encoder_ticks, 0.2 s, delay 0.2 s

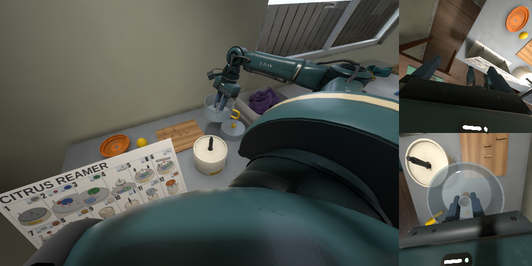R joints 37 85 -37 97 -79 85 -71, 395 -449 1011, 5 26 -96, 99 -17 1, 24. L joints 114 45 -86 72 -79 115 -150, 505 313 1252, 0 0 -100, 0 -100 0, 110. Torso joints 456. Base. Head -42 48. Camera 88 -53 1382, 50 -45 -74, -67 -74 0
2468,3016,1626,3155,1145,3014,1245,24,3349,2558,1069,2869,1148,3359,347,110,456,0,0,2048,1570,2594

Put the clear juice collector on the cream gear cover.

2511,2976,1652,3255,1150,3185,918,0,3349,2558,1069,2869,1148,3358,347,110,456,0,0,2048,1570,2594
